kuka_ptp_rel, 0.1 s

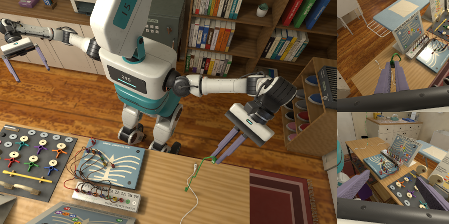R joints 139 115 -101 98 -43 100 -54, 309 -431 353, 42 79 -44, 88 -47 0, 128. L joints 41 113 3 86 -52 96 -18, 352 491 512, 62 -26 -74, -38 -92 1, 11. Torso joints 318. Base. Camera 639 459 1145, -48 -24 -84, -47 88 2

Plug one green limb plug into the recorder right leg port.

L: GRIP(0.0)
